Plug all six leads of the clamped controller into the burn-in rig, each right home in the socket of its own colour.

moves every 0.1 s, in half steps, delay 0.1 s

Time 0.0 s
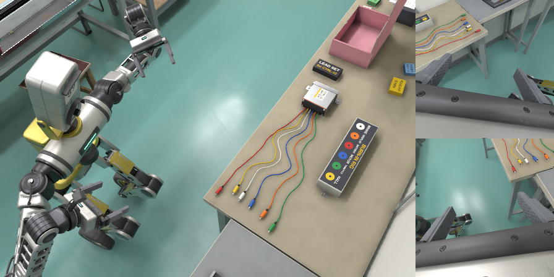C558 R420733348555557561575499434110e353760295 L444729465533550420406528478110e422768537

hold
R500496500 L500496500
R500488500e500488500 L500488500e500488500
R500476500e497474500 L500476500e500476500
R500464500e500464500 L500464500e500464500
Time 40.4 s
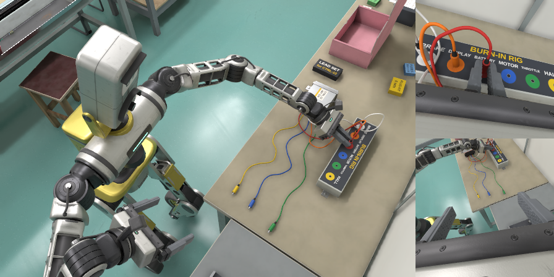C558 R472690314561557555568499426110e401717269 L613776411572548449442500418011e513743477

L497502500
L497492500
L497490500
hold
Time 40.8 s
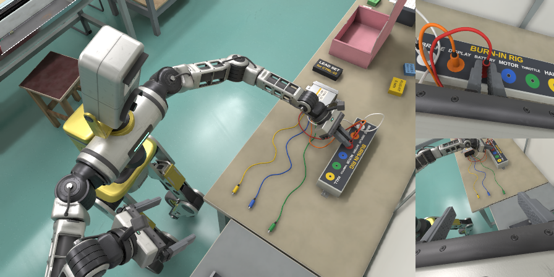C558 R473690314561557555568499426110e401717269 L613776411570552451442500418011e514742477

hold
L497490500499500498516
hold
hold
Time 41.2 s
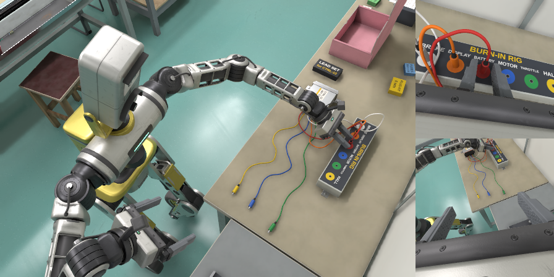C558 R473690314561557555568499426110e401717269 L613775411570552450442500418027e514742477

hold
L498500501500498503500
L491492505498494507500
L484484509498490513500
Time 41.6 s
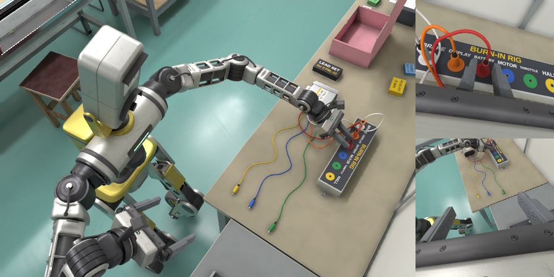C558 R473690314561557555568499426110e401717269 L612774411570553451444498417027e513741478

L475480511497488518500
L467476510495484522500
L456474507495480528500
L449474502495478531500
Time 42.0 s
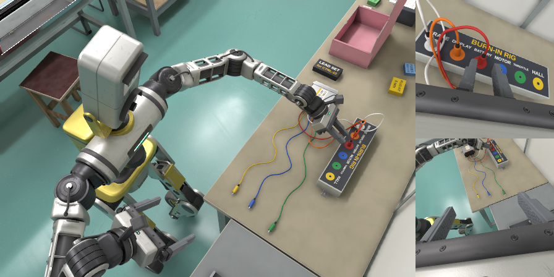C558 R473690314561557555568499426110e401717269 L606770413566561457453489413027e512739481

L446474496492478531500
L443478489492480531500
L439480484493480532500
L436482478495478531500
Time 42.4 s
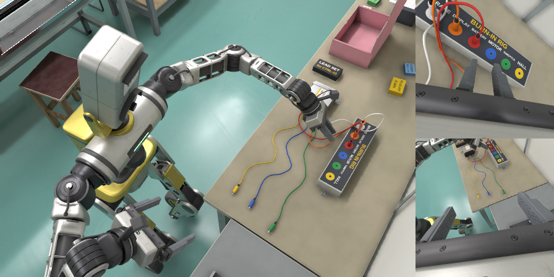C558 R473690314561557555568499426110e401717269 L592765411556575464474475407027e512735483

L434484472495478531500
L433488468493478532500
L432490466493478532500
L431492462494480529500
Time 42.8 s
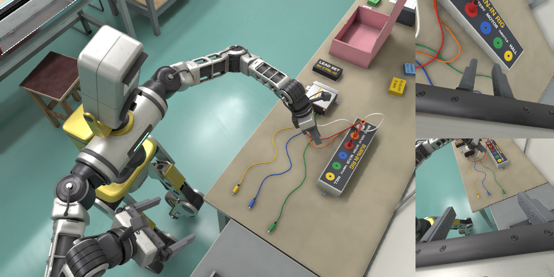C558 R473690314561557555568499426110e401717269 L580762406545583468493468406027e514734481

L429494458494480529500e516496476
L431496456495478531500e516500473
L431500456493478532500
L431502454493478532500
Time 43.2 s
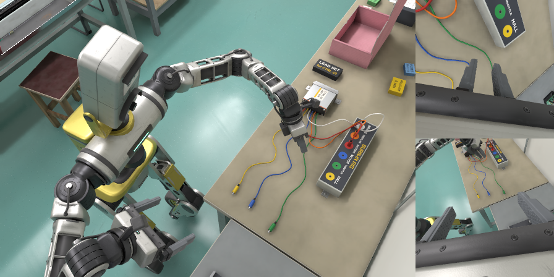C558 R473690314561557555568499426110e401717269 L563761396528591470519464408027e518735474

L433504452492478531500
L434506451494478529500
L437508454495478531500
L438510453493480532500
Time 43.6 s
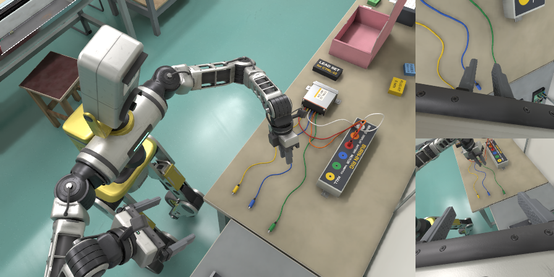C558 R473690314561557555568499426110e401717269 L549762386513594470541467415027e520738466

L441514453492480531500
L445518455492478531500
L448518458495478531500
L453520461495478531500
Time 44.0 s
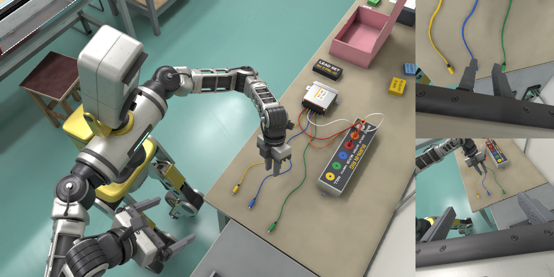C558 R473690314561557555568499426110e401717269 L538765378498594466558473423027e521741461

L457524463492478531500
L461528467492478531500
L465528469495480531500
L474530475494480529500
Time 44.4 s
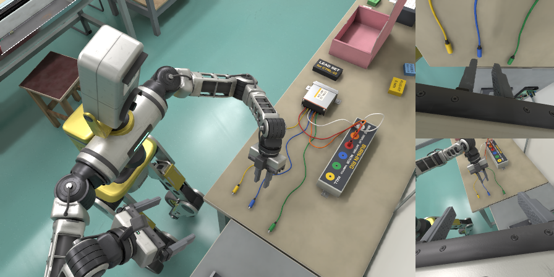C558 R473690314561557555568499426110e401717269 L529770370483590460575485435027e520747457

L479530481494482526500
L487526488495484522500
L492520491496488517500
L496514495498492510500
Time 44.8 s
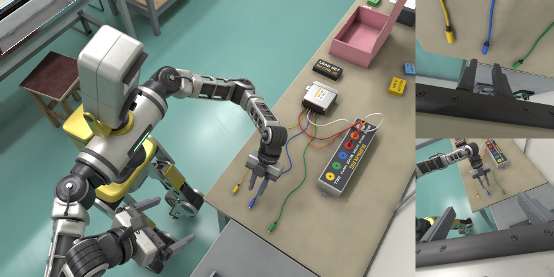C558 R473690314561557555568499426110e401717269 L525776366472584454584498445027e518752456

hold
hold
hold
L498512494
L494528487500502500500
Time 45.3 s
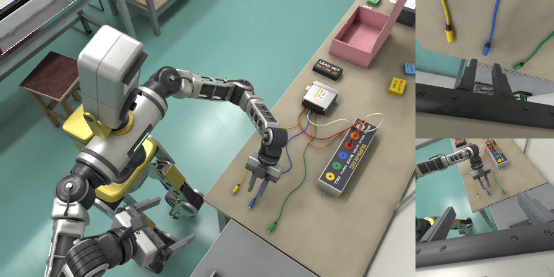C558 R473690314561557555568499426110e401717269 L525777366471583453585500447027e517753456

L490540482
L490544485500502500500
L492542491
L496534493
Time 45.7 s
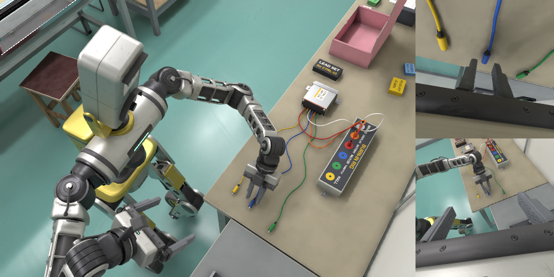C558 R473690314561557555568499426110e401717269 L523786363470583454584500446027e515756454

L498522494
L497514497
hold
hold
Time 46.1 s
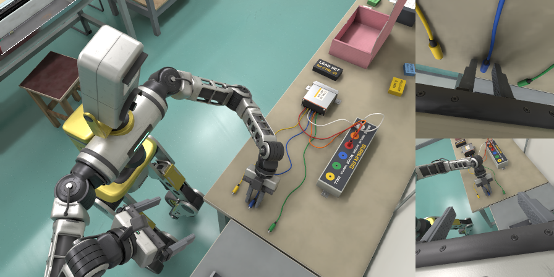C558 R473690314561557555568499426110e401717269 L522790362470583453584500446027e514758454

L500502500500500500473
hold
hold
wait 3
L504492505500504494500
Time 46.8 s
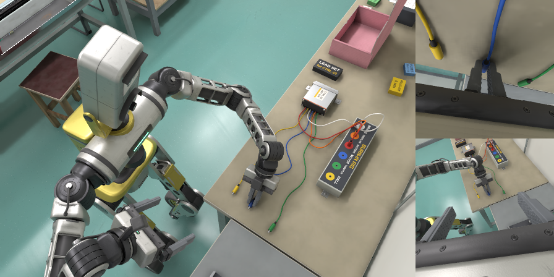C558 R473690314561557555568499426110e401717269 L522790362470583453584500446011e514758454

L508480509501510489500
L514464517503514482500
L519458526505516478500
L530454538505520472500
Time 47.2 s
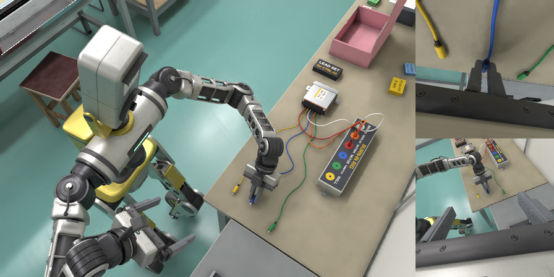C558 R473690314561557555568499426110e401717269 L524785364475587457580493440011e516756455

L538454547505522472500
L544456554505522472500
L549460558506522471500
L555462561505522469500
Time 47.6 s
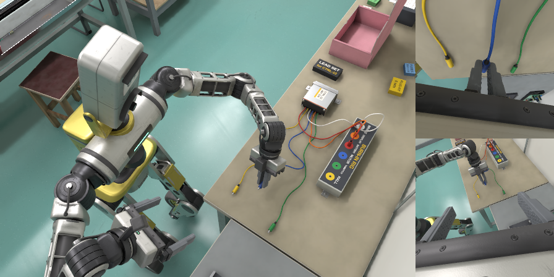C558 R473690314561557555568499426110e401717269 L534774376490593463564478426011e519746462

L559466563505522469500
L560470564505522472500
L563472562505522472500
L566476559506522471500
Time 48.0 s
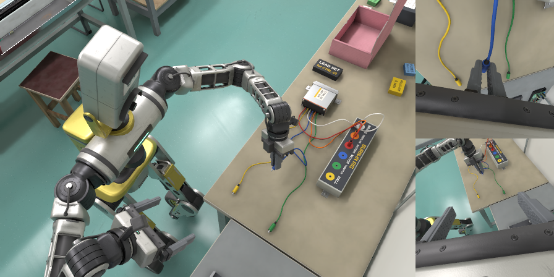C558 R473690314561557555568499426110e401717269 L547767390504594467545469416011e518740470

L568480558505522469500
L570484554505522469500
L567486548505522469500
L568488542506522471500
